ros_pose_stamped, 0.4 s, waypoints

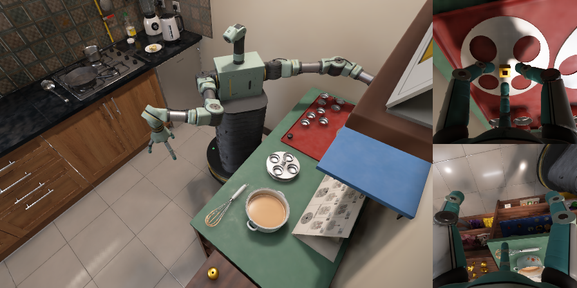R 427 -484 188, 0 0 -100, 0 100 0, 142, tips 0 -82 147, 71 41 147, -71 41 147. L 331 757 34, -1 0 -100, 86 -51 -1, 41, tips 0 29 146, 25 -14 146, -25 -14 147. Base. Camera 1181 -296 1069, -63 6 -77, 18 98 -6
right_pose: {position: {x: 0.4268, y: -0.4836, z: 0.1884}, orientation: {x: 0.000, y: -1.000, z: 0.000, w: 0.001}}
right_gripper: {position: 0.1421}
right_thumb: {thumb_x: 0.0000, thumb_y: -0.0818, thumb_z: 0.1467}
right_index: {index_x: 0.0707, index_y: 0.0408, index_z: 0.1467}
right_middle: {middle_x: -0.0707, middle_y: 0.0408, middle_z: 0.1467}
left_pose: {position: {x: 0.3313, y: 0.7571, z: 0.0339}, orientation: {x: -0.868, y: -0.496, z: 0.004, w: 0.003}}
left_gripper: {position: 0.0415}
left_thumb: {thumb_x: 0.0000, thumb_y: 0.0287, thumb_z: 0.1464}
left_index: {index_x: 0.0252, index_y: -0.0143, index_z: 0.1464}
left_middle: {middle_x: -0.0248, middle_y: -0.0142, middle_z: 0.1468}
base: {forward: 0.0000, left: 0.0000, turn_left: 0.000}

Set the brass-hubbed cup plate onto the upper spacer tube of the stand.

right_pose: {position: {x: 0.4265, y: -0.4839, z: 0.1885}, orientation: {x: 0.000, y: -1.000, z: -0.001, w: 0.000}}
left_pose: {position: {x: 0.3314, y: 0.7561, z: 0.0245}, orientation: {x: -0.868, y: -0.497, z: -0.004, w: 0.000}}
left_gripper: {position: 0.0311}
left_thumb: {thumb_x: 0.0000, thumb_y: 0.0212, thumb_z: 0.1464}
left_index: {index_x: 0.0187, index_y: -0.0108, index_z: 0.1464}
left_middle: {middle_x: -0.0182, middle_y: -0.0107, middle_z: 0.1468}
base: {forward: 0.0000, left: 0.0001, turn_left: 0.000}
